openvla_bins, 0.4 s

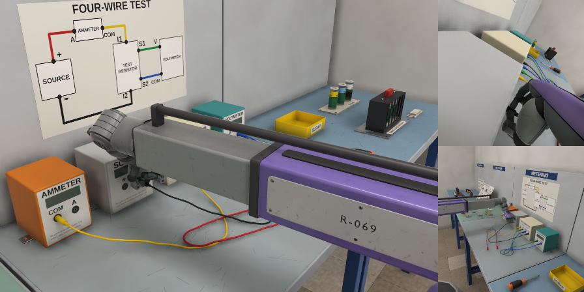R -179 99 979, -14 85 50, 66 -30 69, 0, tips 18 37 105, 20 55 103, 7 32 70, -8 28 64, -17 31 56. Base. Camera 532, 0 -92 -40

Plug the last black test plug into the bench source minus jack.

120 125 134 130 130 130 0 128 128 128 128 128 128 128 128 128 128 128 128 128 128 128 128 128 128
